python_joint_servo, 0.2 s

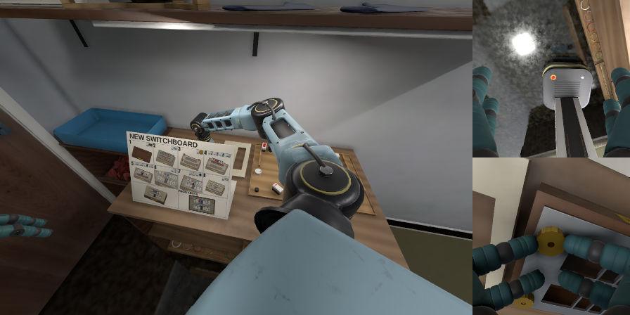R joints 82 55 -106 64 -89 64 146, 546 -440 42, 6 -6 -100, 71 70 0, 19, tips 19 -18 109, 19 18 109, -19 14 108, -19 -14 107. L joints 118 30 -115 85 -65 83 -42, 523 142 271, 0 0 -100, 0 -100 0, 112, tips 19 66 131, 19 -66 131, -19 -66 131, -19 66 131. Torso joints 704. Base. Head -54 46. Camera 101 -67 626, 40 -57 -72, -81 -58 0
right.servo_j([1.424, 0.952, -1.851, 1.124, -1.552, 1.126, 2.557])
right.gripper.move(0.019)
right.move_thumb(0.019, -0.018, 0.109)
right.move_index(0.019, 0.018, 0.109)
right.move_middle(-0.019, 0.014, 0.108)
right.move_ring(-0.019, -0.014, 0.107)
left.servo_j([2.054, 0.522, -2.002, 1.476, -1.140, 1.448, -0.734])
left.gripper.move(0.112)
left.move_thumb(0.019, 0.066, 0.131)
left.move_index(0.019, -0.066, 0.131)
left.move_middle(-0.019, -0.066, 0.131)
left.move_ring(-0.019, 0.066, 0.131)
torso.move(0.704)
base.move(0.000, 0.000, 0.000)
head.move(-0.949, 0.799)

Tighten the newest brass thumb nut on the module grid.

right.servo_j([1.426, 0.955, -1.856, 1.126, -1.564, 1.145, 2.913])
right.gripper.move(0.004)
right.move_thumb(0.019, -0.015, 0.108)
right.move_index(0.019, 0.014, 0.107)
right.move_middle(-0.019, 0.013, 0.107)
right.move_ring(-0.019, -0.013, 0.107)
head.move(-0.946, 0.799)
